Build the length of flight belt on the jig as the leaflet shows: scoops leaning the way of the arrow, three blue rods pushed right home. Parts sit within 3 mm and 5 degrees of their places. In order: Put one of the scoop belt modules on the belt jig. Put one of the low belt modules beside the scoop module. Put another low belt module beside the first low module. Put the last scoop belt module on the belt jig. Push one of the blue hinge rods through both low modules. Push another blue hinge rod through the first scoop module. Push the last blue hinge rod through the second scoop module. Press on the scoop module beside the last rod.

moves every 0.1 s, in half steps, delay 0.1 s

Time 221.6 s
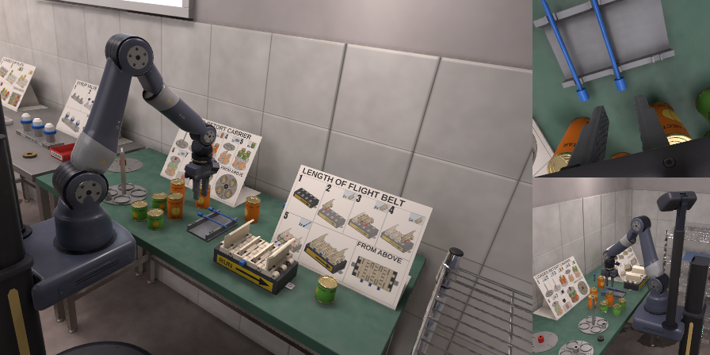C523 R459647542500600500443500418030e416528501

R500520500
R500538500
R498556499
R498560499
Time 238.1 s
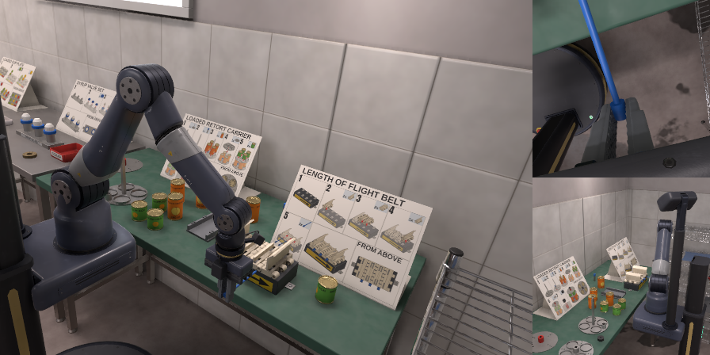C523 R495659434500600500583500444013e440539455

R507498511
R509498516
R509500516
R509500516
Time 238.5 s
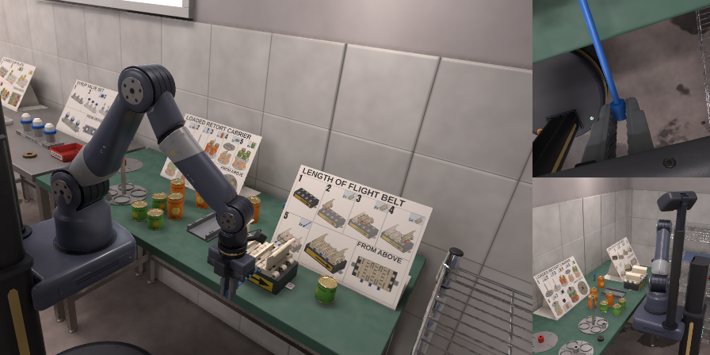C523 R496659436500600500583500444013e440539456

R510500514
R510500519
R515500524
R519498530
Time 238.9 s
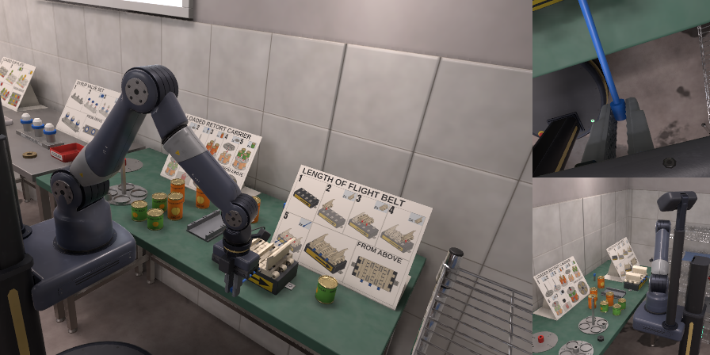C523 R499659440500600500583500444013e442540458

R523498536
R526498541
R527498542
R527498542
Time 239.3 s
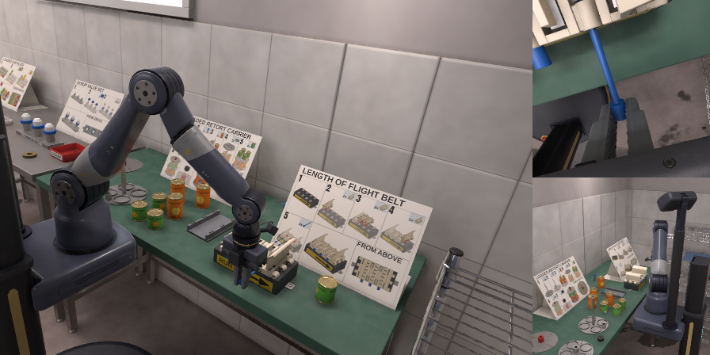C523 R504659448500600500583500444013e444541461

R527500542
R524500539
R520498533
R515498524
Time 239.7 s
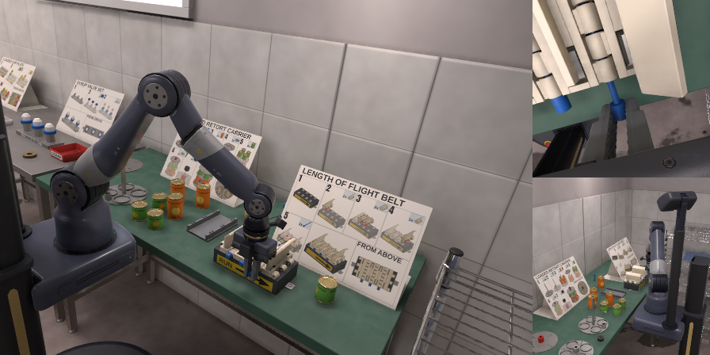C523 R510659456500600500583500444013e448543466

R511498517
R508498513
R506498513
hold
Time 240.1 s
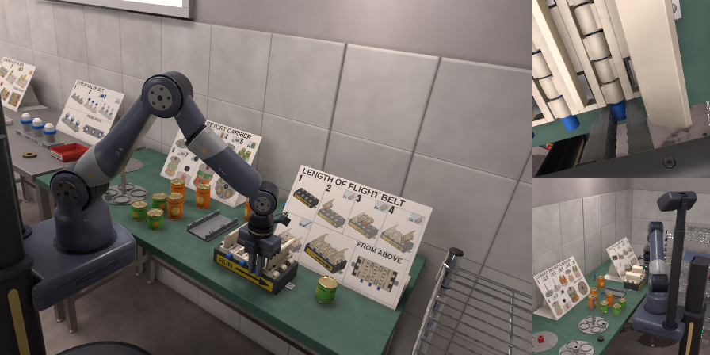C523 R512659460500600500583500444013e449544468

hold
hold
R501498503501500498513
hold
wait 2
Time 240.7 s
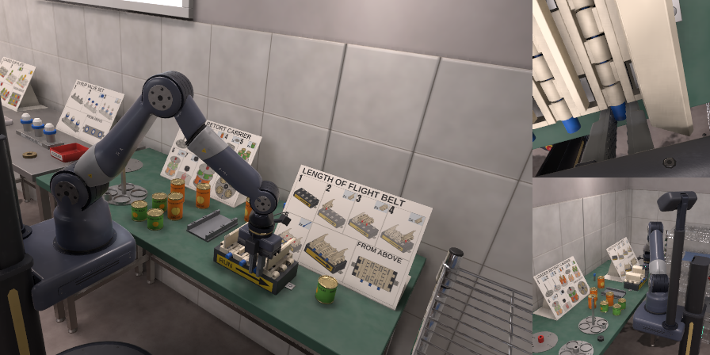C523 R512659460500600500583500444013e449544468

hold
hold
R498498499
R497486497
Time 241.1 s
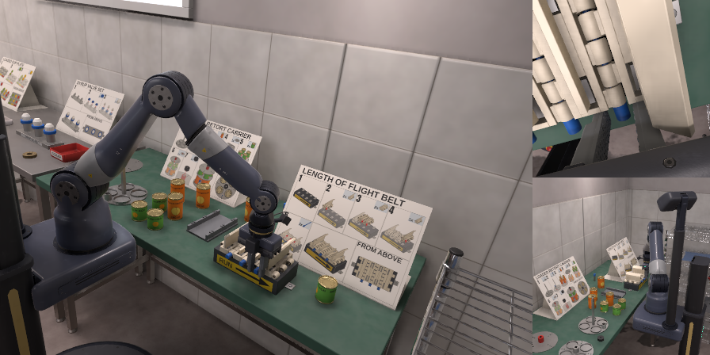C523 R513659461500600500583500444026e449544468

R494468494500500500540
R491446490500500500540
R491428490500500500540
R496410494500500500540
